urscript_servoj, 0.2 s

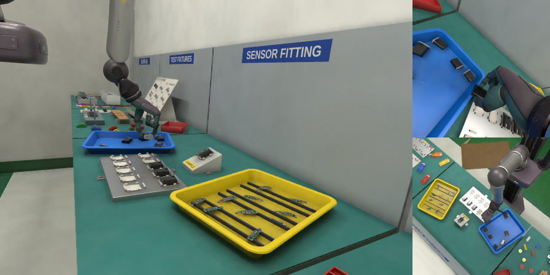R joints -9 63 5 121 16 -40 -5, 446 92 881, -3 1 -100, 100 1 -3, 14, tips 15 27 124, 15 67 125, 7 45 62, -10 42 56, -22 42 51. Torso joints 864. Base. Camera 208 -797 1096, 46 86 -23, 89 -46 7
servoj([-0.1612, 1.0919, 0.0935, 2.1189, 0.2728, -0.7010, -0.0948])
rq_move(217)
set_thumb([0.015, 0.027, 0.124])
set_index([0.015, 0.067, 0.125])
set_middle([0.007, 0.045, 0.062])
set_ring([-0.010, 0.042, 0.056])
set_little([-0.022, 0.042, 0.051])
set_torso([0.864])
set_base([0.000, 0.000, 0.0000])

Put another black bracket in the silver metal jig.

servoj([0.0755, 1.0998, 0.0935, 2.1211, -0.3033, -0.6799, -0.1408])
rq_move(255)
set_thumb([0.016, 0.037, 0.122])
set_index([0.017, 0.056, 0.123])
set_middle([0.007, 0.045, 0.063])
set_base([0.000, 0.000, -0.0002])
